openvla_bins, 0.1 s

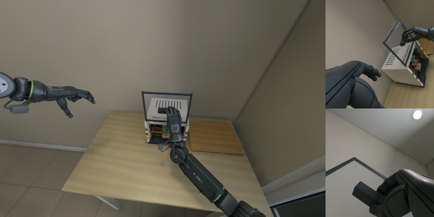R 25 14 571, -18 -66 73, -6 -73 -68, 14, tips 13 26 104, 17 53 105, 4 53 105, -11 52 102, -23 49 92. L -311 -3 446, 15 63 76, -68 63 -38, 77, tips 13 6 104, 20 -84 105, 5 -84 105, -8 -33 55, -18 -33 50. Base. Camera 718, 0 -74 -67

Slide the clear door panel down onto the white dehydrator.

128 129 128 130 129 127 2 128 128 128 128 128 128 128 128 128 128 128 128 128 128 128 128 128 128 128 128 128 243 128 128 128 128 128 128 128 128 128 128 128 128 128 128 128 128 128 128
